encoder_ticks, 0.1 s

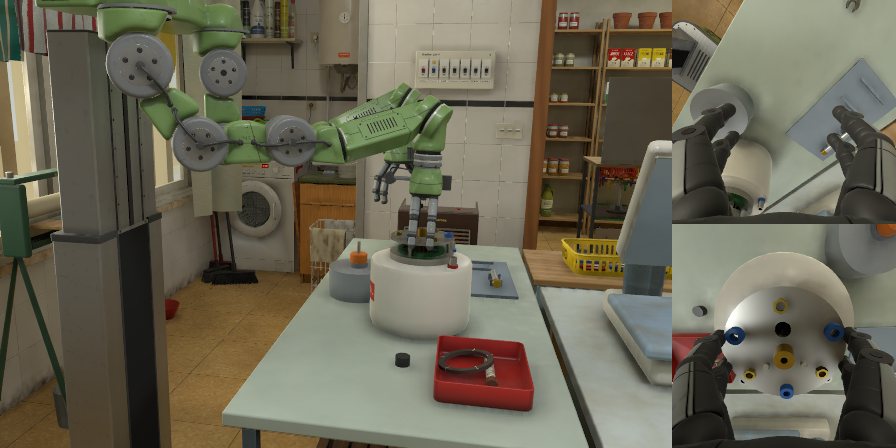R joints -27 35 44 26 51 -135 -13, 585 65 198, -3 -1 -100, -1 100 -1, 126, tips 19 -71 147, 18 72 147, -18 72 147, -18 -71 147. L joints 24 0 82 33 116 153 -49, 508 388 229, 0 0 -100, 77 64 0, 109, tips 19 62 147, 18 -62 147, -18 -63 147, -18 63 147. Torso joints 757. Base. Camera 646 -1235 503, -19 96 -21, 98 19 1
1735,2449,2546,2342,2625,508,1904,126,19,-71,147,18,72,147,-18,72,147,-18,-71,147,2322,2049,2976,2429,3364,3791,1494,109,19,62,147,18,-62,147,-18,-63,147,-18,63,147,757,0,0,2048

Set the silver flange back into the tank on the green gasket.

1739,2447,2549,2342,2627,505,1903,112,17,-39,151,23,29,151,-13,20,151,-13,-26,151,2318,2047,2978,2429,3362,3793,1496,109,19,62,147,18,-63,147,-18,-63,147,-18,63,147,757,0,0,2048
